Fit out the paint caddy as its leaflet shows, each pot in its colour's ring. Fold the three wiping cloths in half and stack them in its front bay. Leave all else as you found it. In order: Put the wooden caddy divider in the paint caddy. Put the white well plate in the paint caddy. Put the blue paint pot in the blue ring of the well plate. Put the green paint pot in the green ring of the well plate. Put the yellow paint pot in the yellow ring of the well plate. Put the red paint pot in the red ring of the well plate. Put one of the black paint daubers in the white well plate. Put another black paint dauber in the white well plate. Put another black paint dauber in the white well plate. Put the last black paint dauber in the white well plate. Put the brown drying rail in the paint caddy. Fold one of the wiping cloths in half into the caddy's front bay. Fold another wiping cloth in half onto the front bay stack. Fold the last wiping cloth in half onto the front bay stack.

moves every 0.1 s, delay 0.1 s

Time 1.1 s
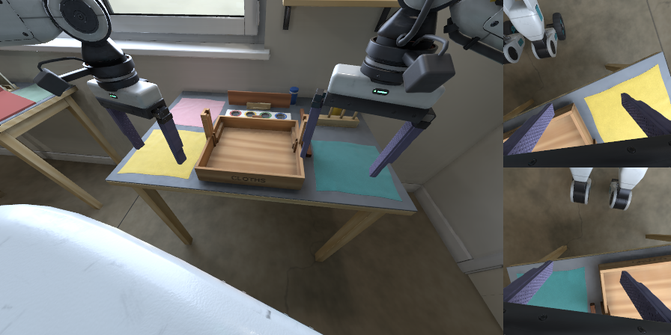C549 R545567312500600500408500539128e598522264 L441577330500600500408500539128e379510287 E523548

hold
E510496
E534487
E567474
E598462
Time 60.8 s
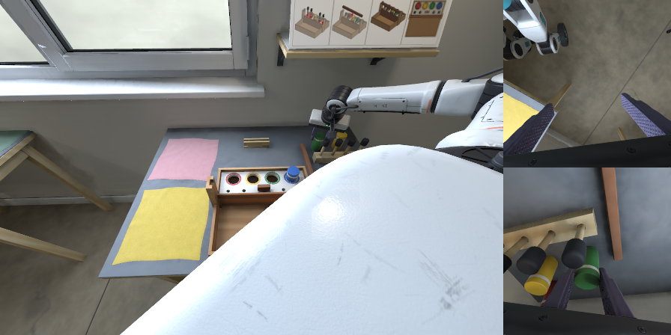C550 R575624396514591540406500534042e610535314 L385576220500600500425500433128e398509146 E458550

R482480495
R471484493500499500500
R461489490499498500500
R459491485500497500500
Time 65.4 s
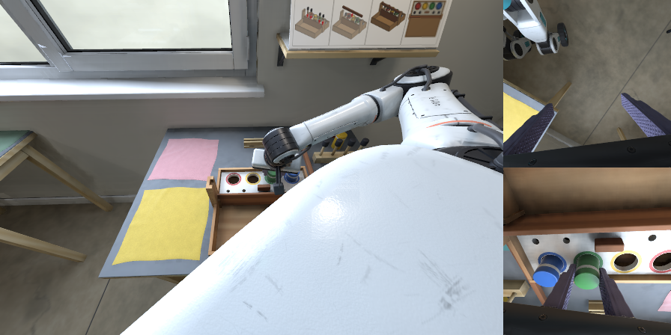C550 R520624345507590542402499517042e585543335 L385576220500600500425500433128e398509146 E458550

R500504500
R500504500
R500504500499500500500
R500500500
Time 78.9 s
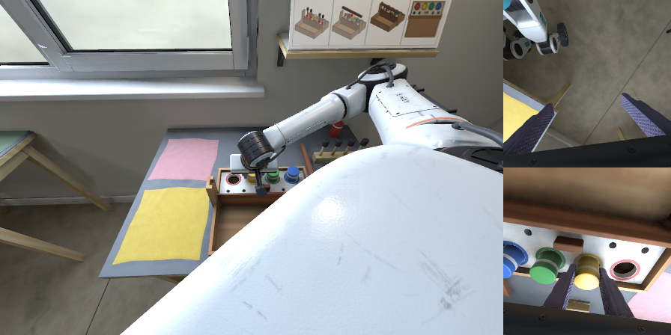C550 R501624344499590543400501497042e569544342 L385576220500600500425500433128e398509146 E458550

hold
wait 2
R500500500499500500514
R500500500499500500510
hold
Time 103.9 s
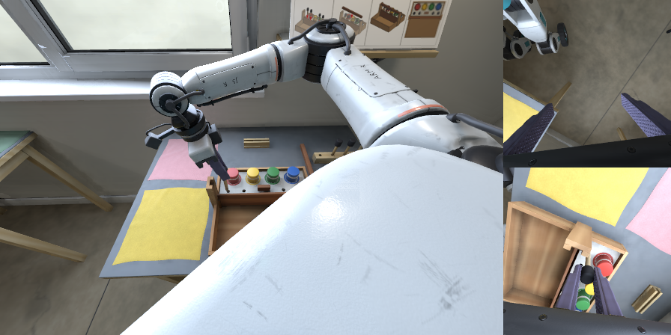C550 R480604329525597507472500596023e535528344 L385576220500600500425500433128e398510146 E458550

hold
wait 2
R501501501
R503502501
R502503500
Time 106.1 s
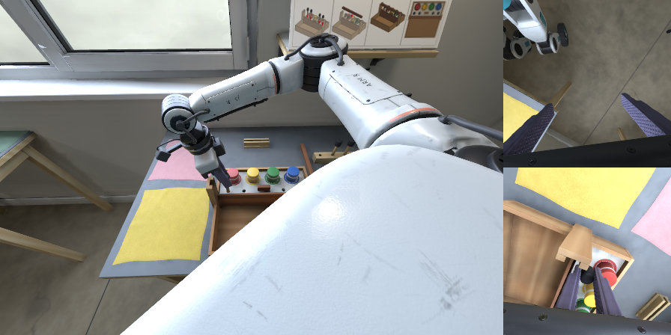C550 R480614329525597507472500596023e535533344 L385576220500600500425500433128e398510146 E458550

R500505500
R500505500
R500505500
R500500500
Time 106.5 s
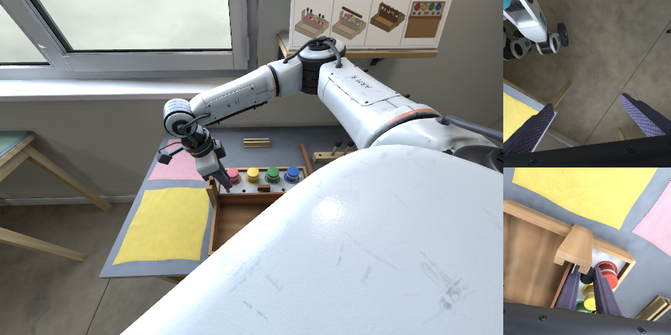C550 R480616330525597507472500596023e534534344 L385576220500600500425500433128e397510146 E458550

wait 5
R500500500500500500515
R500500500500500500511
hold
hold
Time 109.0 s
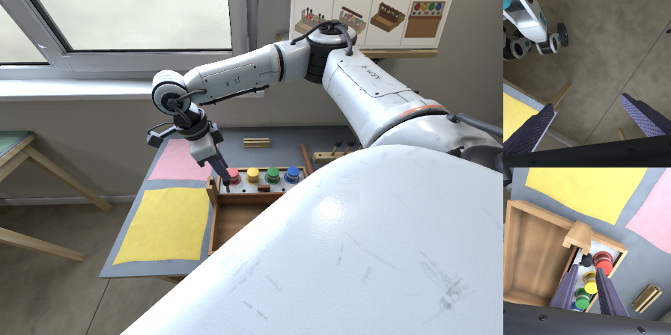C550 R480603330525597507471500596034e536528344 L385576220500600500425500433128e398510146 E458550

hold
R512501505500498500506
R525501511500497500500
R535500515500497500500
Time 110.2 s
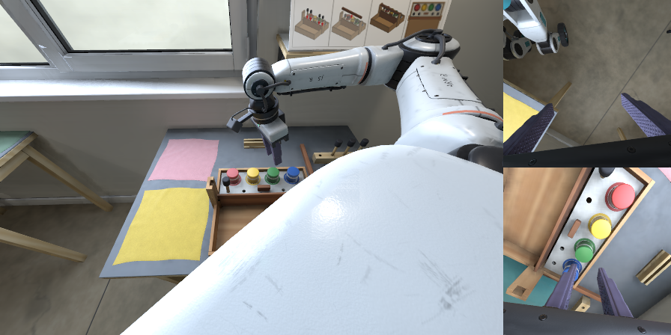C550 R524603348523597511457500590040e583532337 L385577220500600500425500433128e398510146 E458550

R543499518501496499500
R543500518500496499500
R542501518500495500500
R542502519500495500500
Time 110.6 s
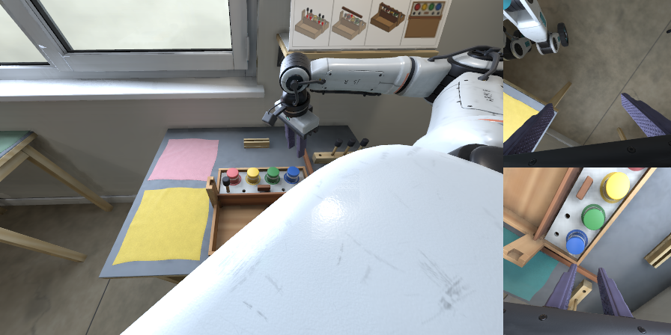C550 R543603355522597513450500587040e600536325 L385576220500600500425500433128e398510146 E458550

R542502519500495499500
R542503519501494499500
R542504518501493499500e520510473
R543504518500493499500
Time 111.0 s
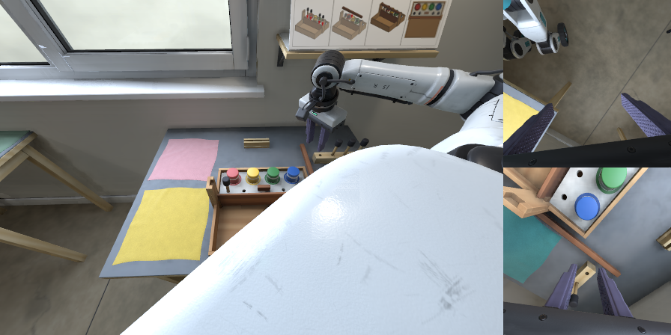C550 R562604364521597515443500582040e611539313 L385576220500600500425500433128e398510146 E458550

R541504519500494500500
R538504517500495500500
R534504515501495499500
R528507513501495499500
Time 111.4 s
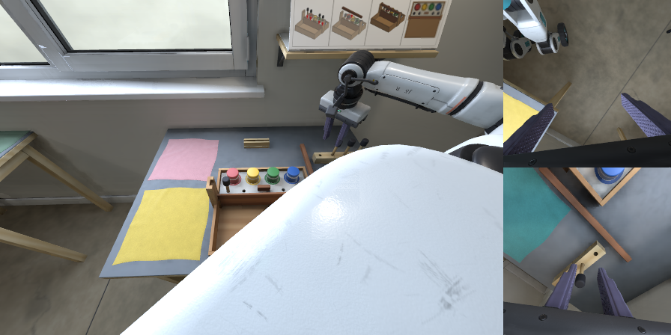C550 R579606371520597516436500577040e616541304 L385576220500600500425500433128e397510146 E458550

R522510511
R514513508500498500500e501504497
R508515505
R505514504
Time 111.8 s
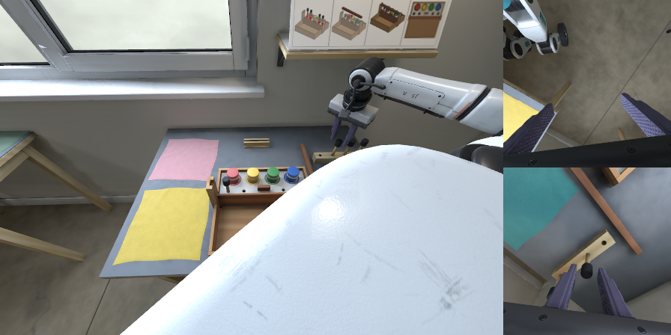C550 R586612375519597517433500574040e617542302 L385577220500600500425500433128e397510146 E458550

R503513503
R502511502
R501509501
R500505501
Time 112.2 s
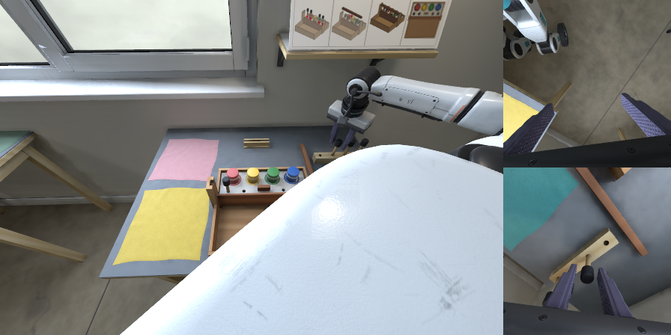C550 R587617376519597517433500574040e616542303 L385577220500600500425500433128e397510146 E458550

hold
hold
R500499500500500500496
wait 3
R500500500500500500496
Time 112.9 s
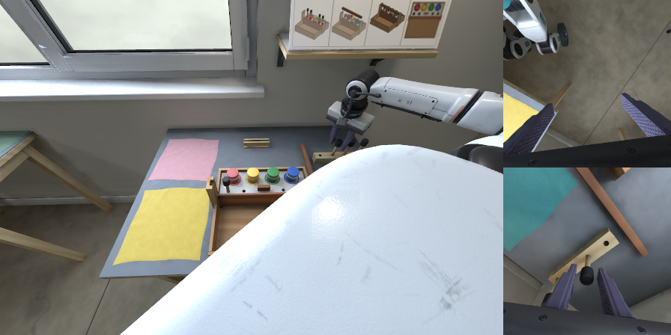C550 R587617376519597517433500574036e616542303 L385577220500600500425500433128e397510146 E458550

hold
R500500500500500500496
hold
R500500500500500500496
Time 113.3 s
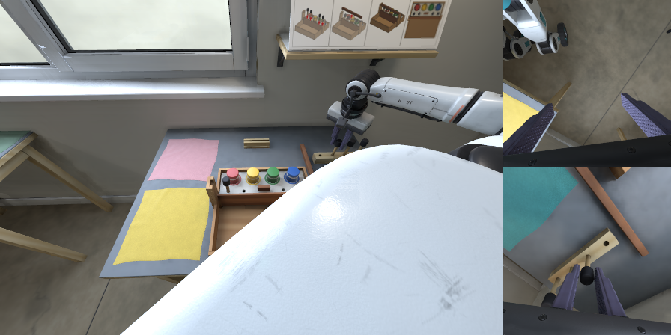C550 R587617376519597517433500574028e616542303 L385577220500600500425500433128e397510146 E458550

hold
R500500500500500500496
hold
R500500500500500500496
hold
R500500500500500500496
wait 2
R500496500
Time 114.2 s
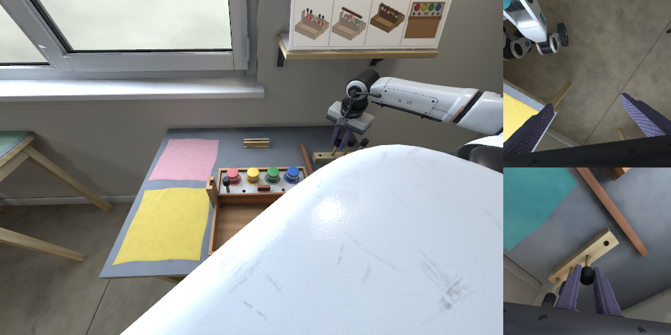C550 R587617376519597517433500574023e616542303 L385577220500600500425500433128e397510146 E458550

R500491500
R500489500
R500488500
R500485500
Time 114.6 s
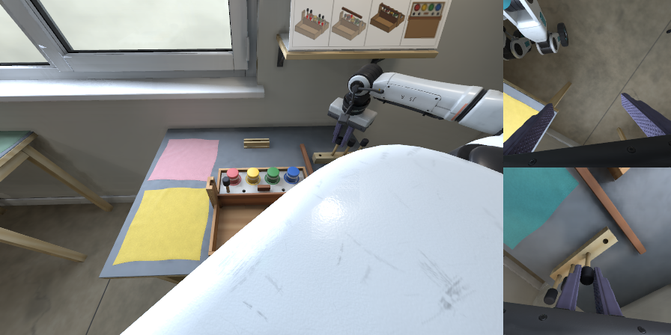C550 R587612376519597517433500574023e617542303 L385577220500600500425500433128e397510146 E458550

R500483500
R499480499500501500500e500502500
R498478498e500503500
R491480492500501499500e500502500
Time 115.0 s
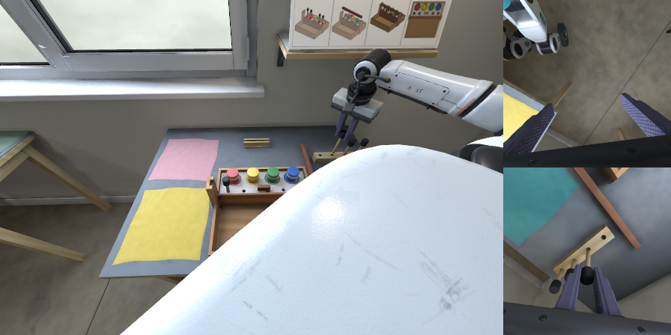C550 R587603376519597517434500575023e617542302 L385576220500600500425500433128e398510146 E458550

R483484484500502499500
R477486479500503500500
R472487476499503500500
R468489474499503500500
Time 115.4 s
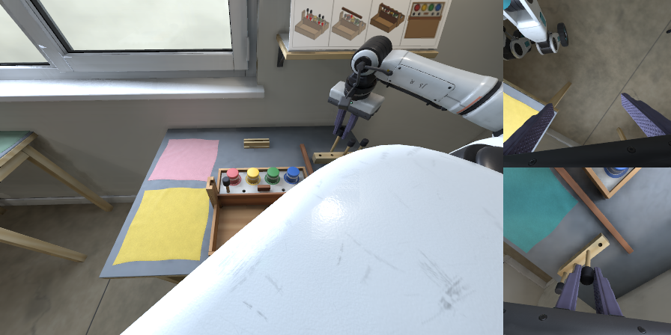C550 R577597367520596517436500577023e616542304 L385577220500600500425500433128e397510146 E458550

R465491474499503500500e492499514
R463493476499503501500
R462495478499503501500
R461496478499503500500
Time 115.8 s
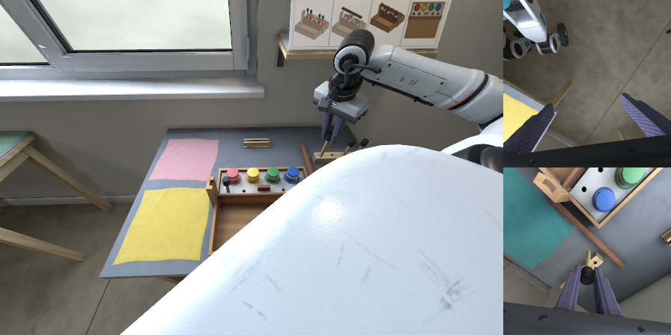C550 R561593356521596516440500580023e612540311 L385577220500600500425500433128e397510146 E458550

R460496478500503500500
R460497479500503501500
R460498480499503501500
R459499482499503501500
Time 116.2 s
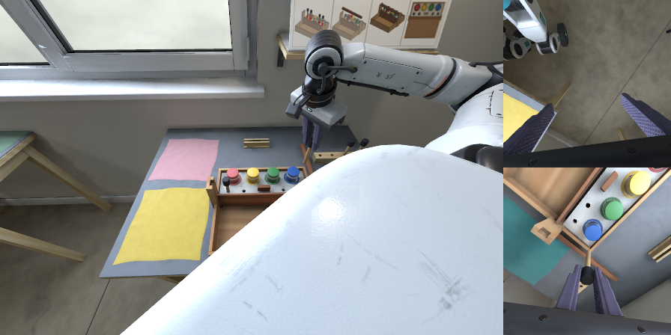C550 R543592347522596515444500583023e601535324 L385577220500600500425500433128e397510146 E458550

R458499484499503500500
R457499485500503500500
R457500486500503501500e457488524
R458501485500503501500e458487520
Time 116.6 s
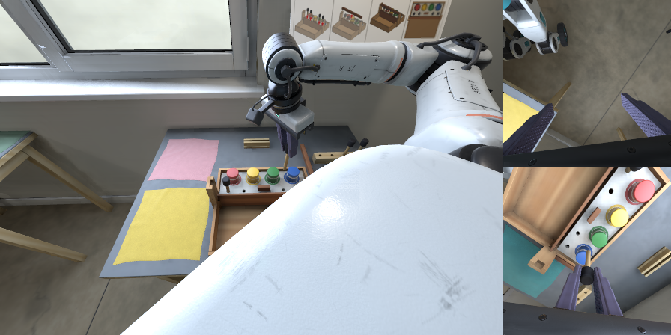C550 R524592340523596514448500585023e583530336 L385577220500600500425500433128e398510146 E458550

R458500486500503501500e456488517
R458500486500503501500
R459500486499503501500
R463501487499503501500
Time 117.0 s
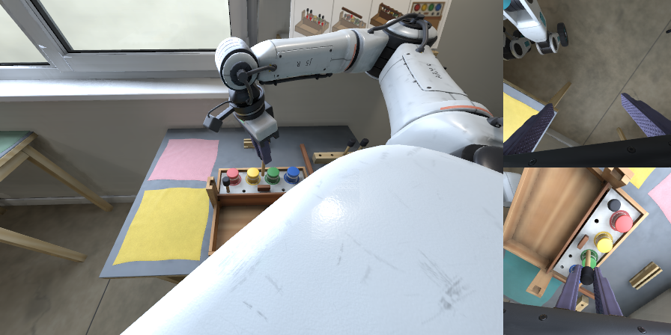C550 R505592334524596512452500588023e562526343 L385577220500600500425500433128e398510146 E458550

R468502488500502501500
R477509492
R485516495500501501500
R493518498
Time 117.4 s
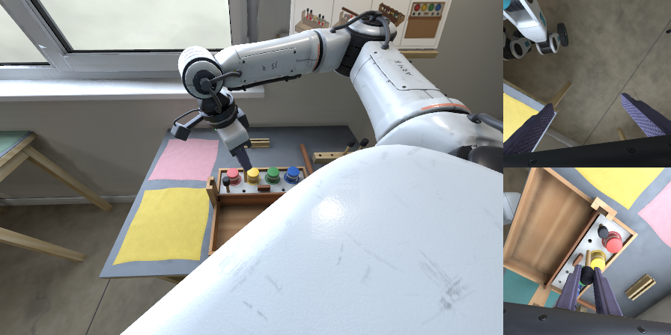C550 R494596330524596512455500589023e550527345 L385577220500600500425500433128e398510146 E458550

R498517500
R500515500
R501513500
R500511500
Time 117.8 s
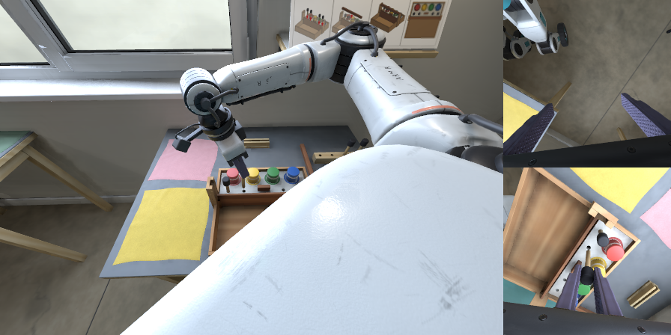C550 R494602330523597512455500589023e549530345 L385577220500600500425500433128e397510146 E458550

R500509500e499501500
R500505500e500499500
Re500499500
hold
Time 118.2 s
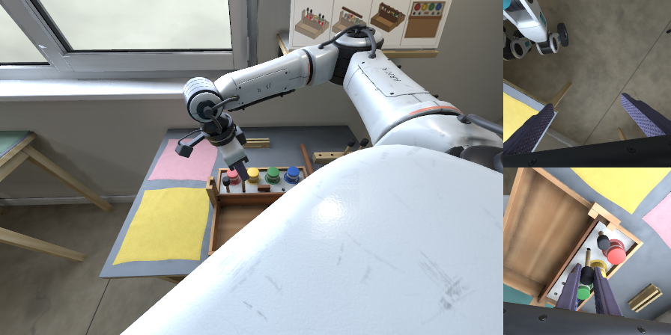C550 R494605330523597512455500589023e549530345 L385577220500600500425500433128e398510146 E458550

hold
hold
R500501500
R500502500
R500503500
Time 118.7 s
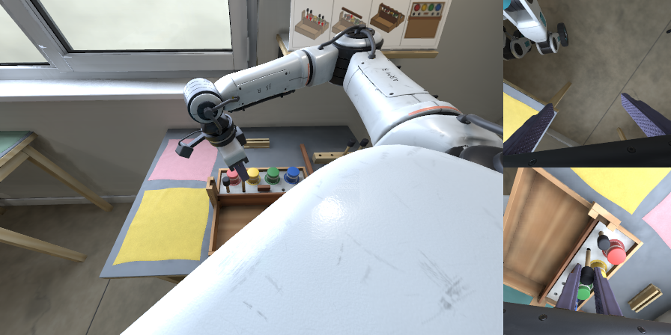C550 R494605330523597512455500589023e549530345 L385577220500600500425500433128e397510146 E458550

R500503500
R500503500
R500504500
R500505500
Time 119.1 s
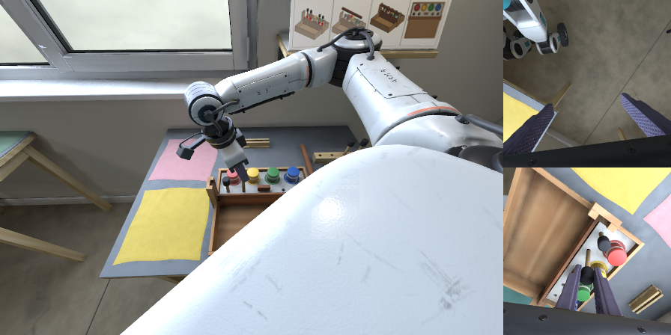C550 R494607330523597512455500589023e549531345 L385577220500600500425500433128e397510146 E458550

R500506500
R500506500
R500505500
R500505500
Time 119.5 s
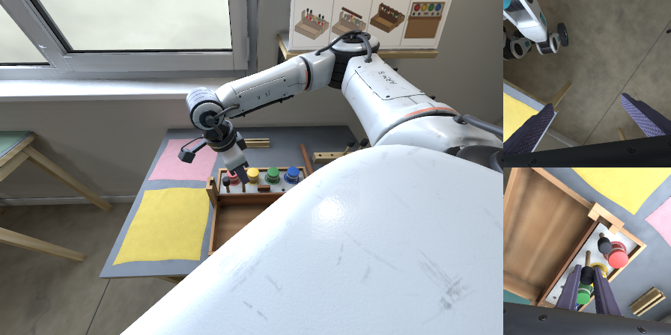C550 R494610330523597512455500589023e549532345 L385577220500600500425500433128e397510146 E458550

R500506500
R500506500
R500505500
R500505500
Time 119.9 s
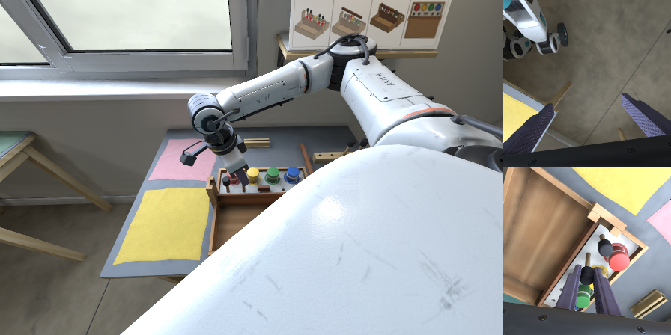C550 R494612330523597512455500589023e548533345 L385577220500600500425500433128e397510146 E458550

R500506500
R500506500
R500505500
R500505500
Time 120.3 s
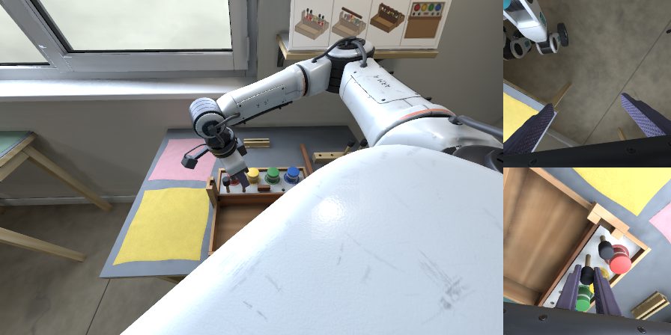C550 R494615330523597512455500589023e548535345 L385577220500600500425500433128e397510146 E458550

R500506500
R500506500
R500505500
R500500500
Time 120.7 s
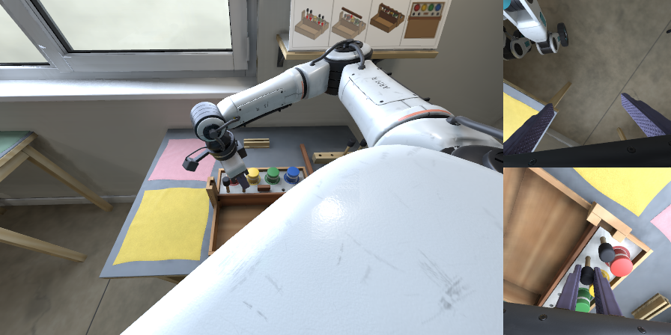C550 R494616330523597512455500589023e548536345 L385577220500600500425500433128e397510146 E458550

hold
hold
hold
hold
hold
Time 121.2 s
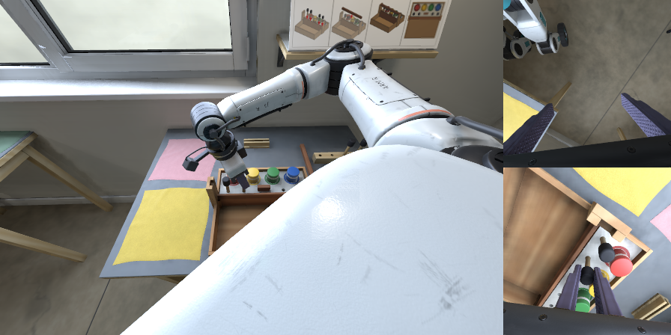C550 R494616330523597512455500589023e548535345 L385577220500600500425500433128e397510146 E458550

R500500500500500500514
R500500500500500500511
hold
hold
hold
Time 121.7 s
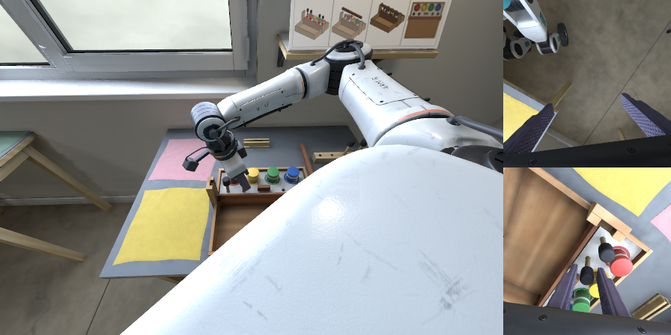C550 R494616330523597512455500589037e548535345 L385577220500600500425500433128e397510146 E458550

hold
hold
hold
R500498500
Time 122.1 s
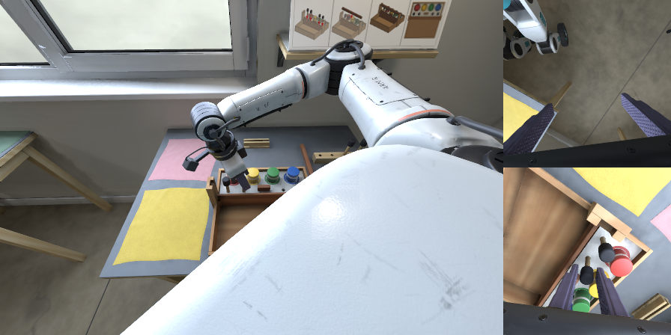C550 R494616330523597512455500589034e548535345 L385577220500600500425500433128e397510146 E458550

R500492500
R500486501
R500481501
R500479501
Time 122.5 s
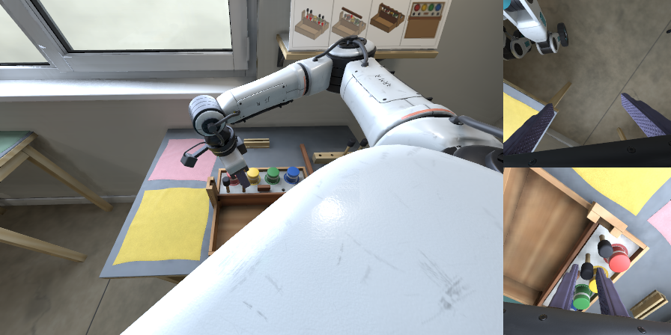C550 R494610330523597512455500589034e549533345 L385577220500600500425500433128e397510146 E458550

R500479501
R500482501
R500490500
hold
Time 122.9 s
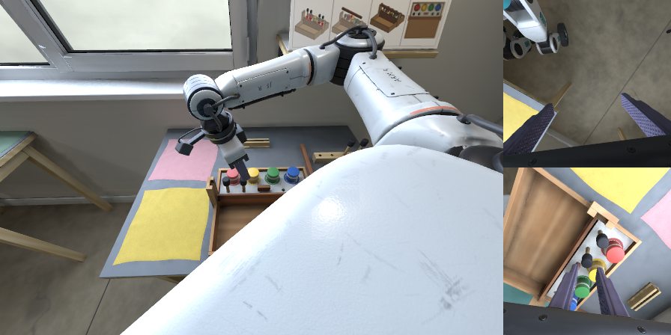C550 R494603330523597512455500589034e550530345 L385577220500600500425500433128e397510146 E458550

hold
hold
R512500506500499499506
R525500511
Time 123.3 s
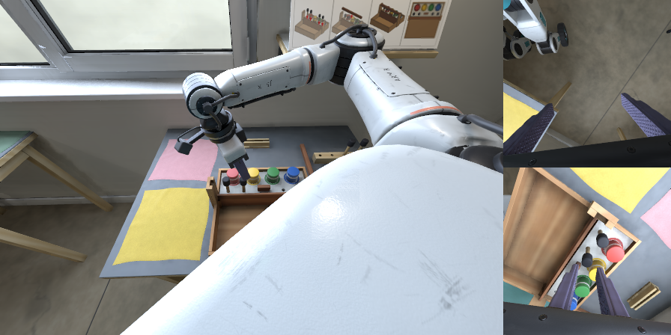C550 R496603331524596512454500589034e552530345 L385577220500600500425500433128e398510146 E458550

R535500515500498500500
R540500517
R542500518500498500500
R542500517500497500500
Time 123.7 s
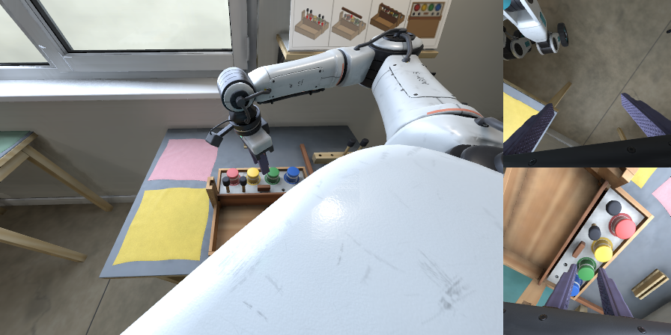C550 R513603338523597512452500588040e572532341 L385577220500600500425500433128e397510146 E458550

R542499518500497500500
R543499518501498499500
R543499518501498499500
R542499518500498499500
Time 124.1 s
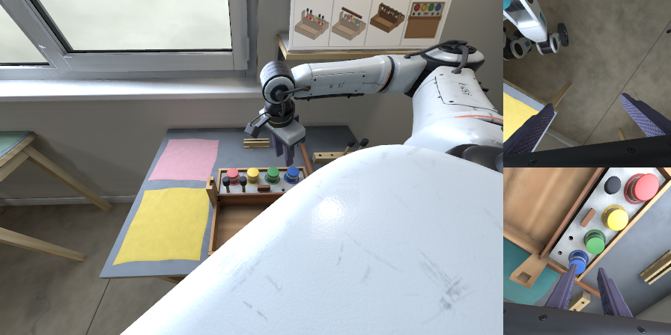C550 R532603346522597514448500585040e592535331 L385577220500600500425500433128e397510146 E458550

R542500518500497499500
R543500518500497499500
R543500518500498499500
R543501518500498500500e524508469
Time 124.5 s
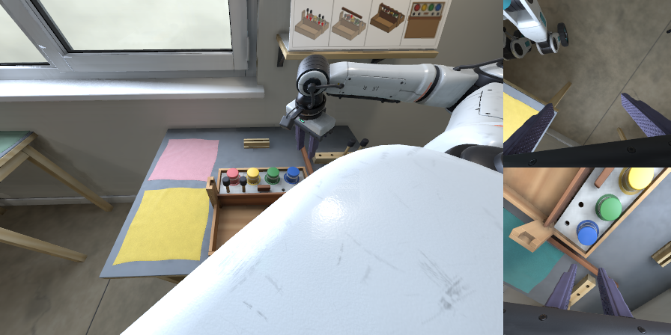C550 R551603354522597514445500583040e607537318 L385577220500600500425500433128e397510146 E458550

R542502518501497500500e521510471
R542502519501496499500
R542503518500496499500
R542504518500496500500
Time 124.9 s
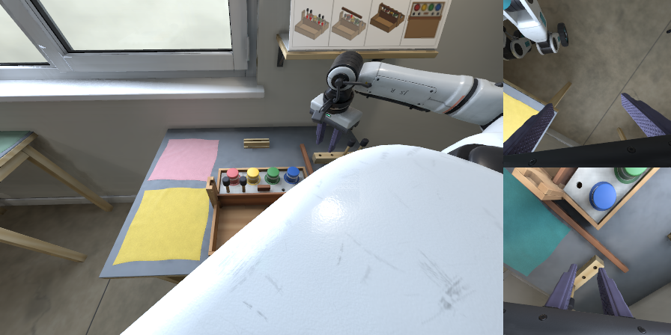C550 R570604362521597515440500580040e615540306 L385577220500600500425500433128e397510146 E458550

R542504519501496499500
R541504519501496499500e508505483
R538504517500497500500e505506488
R534504515500497500500
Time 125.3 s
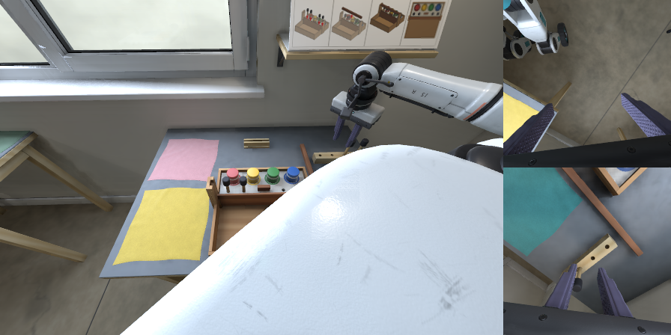C550 R588606370520597516436500577040e619542298 L385577220500600500425500433128e397510146 E458550

R528506512
R522510510501498499500
R514513508
R508515506
